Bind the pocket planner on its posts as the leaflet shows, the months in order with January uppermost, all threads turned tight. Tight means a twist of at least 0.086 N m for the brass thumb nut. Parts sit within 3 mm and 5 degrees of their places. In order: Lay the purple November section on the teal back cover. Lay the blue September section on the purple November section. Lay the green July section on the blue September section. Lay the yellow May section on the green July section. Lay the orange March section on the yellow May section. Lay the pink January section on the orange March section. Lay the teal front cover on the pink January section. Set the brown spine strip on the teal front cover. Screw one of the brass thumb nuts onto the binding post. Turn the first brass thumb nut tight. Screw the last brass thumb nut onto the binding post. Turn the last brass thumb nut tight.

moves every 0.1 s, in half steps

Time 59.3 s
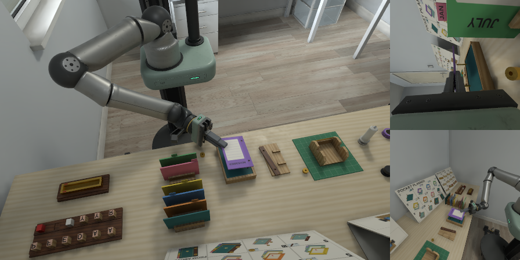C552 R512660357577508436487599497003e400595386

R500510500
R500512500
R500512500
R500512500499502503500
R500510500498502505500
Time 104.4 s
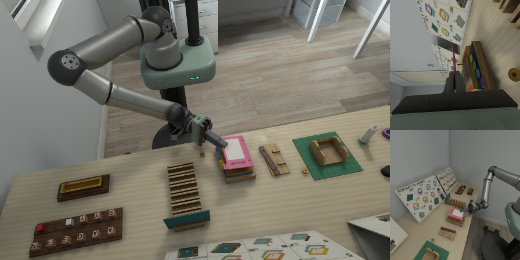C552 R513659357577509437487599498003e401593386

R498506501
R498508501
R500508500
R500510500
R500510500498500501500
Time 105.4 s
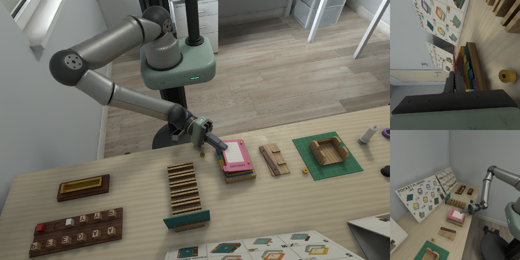C552 R513663357576514437479598496003e403593384

hold
R498500501500500500510
R498500501500500500508
R500500500
hold
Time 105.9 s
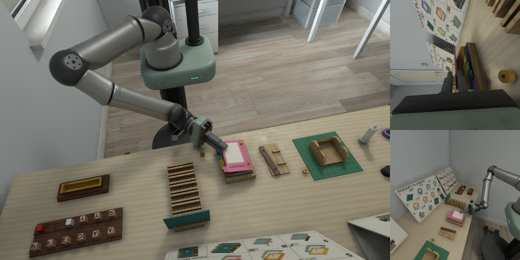C552 R512663357576514437479598496011e403593385

R497500503
R479500518
R463498531e472492521
R457488532496496502500e470474526
R462474523490490507505
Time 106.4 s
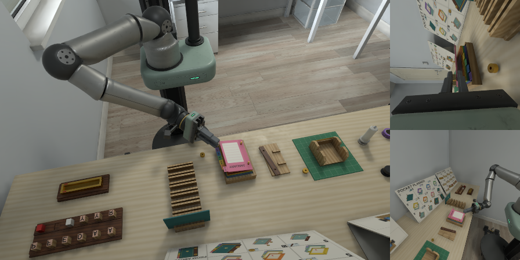C552 R505662363578514438478597493011e398590388

R472446506480480513500
R479420487471470519509
R483414475466464523500e478396564
R480424463465462524500e463436570
R469446448463462525500e478456551
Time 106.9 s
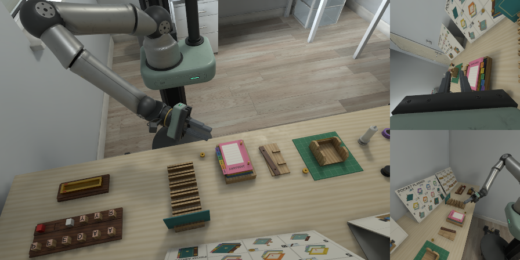C552 R499643358589514457468587462020e391566403

R463470435463462525500e499470522
R459488424462462523500e513486494
R452502420462462523500e519502479
R452508418463462525500e528508468
R449510417464462527500e541508458
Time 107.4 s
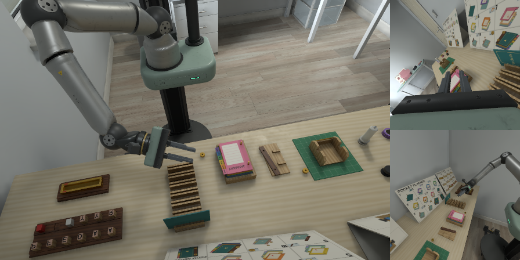C552 R487640338595525484472558424020e395563402

R449510417464462527500e548510451
R450510415465462524500e549520448
R450510415465462524500
R448512416463462525500
R452514418464464522500
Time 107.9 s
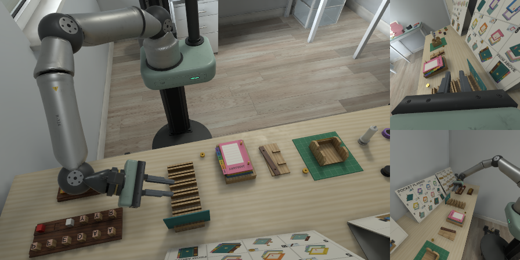C552 R472643312587548507497520402020e408570388

R459518424467468521500
R472524436473474518500
R488532453478478514500
R505544472484486509500
R516548487491492504500
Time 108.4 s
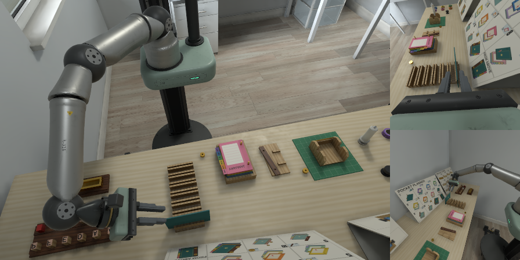C552 R468652299578561513516501401020e420585377

R515530494
hold
hold
hold
R514512503
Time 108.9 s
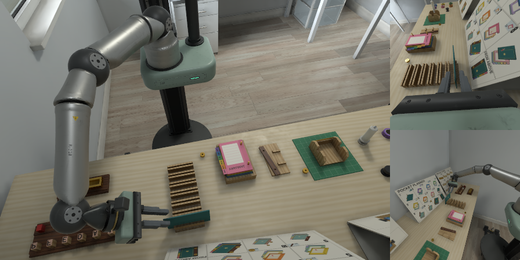C552 R469655299578562513517500401020e422588376

R528524505
R531524506
R524518505
R514510503
R509506500500500500480
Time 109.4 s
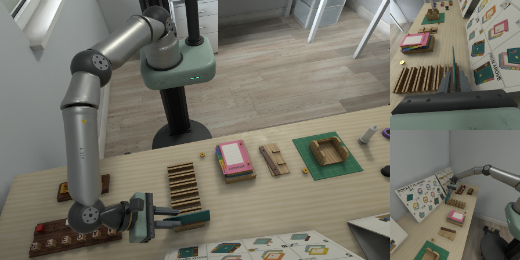C552 R475659300578562513517500401020e423589375

R503502501
hold
hold
R500496500
R502474499
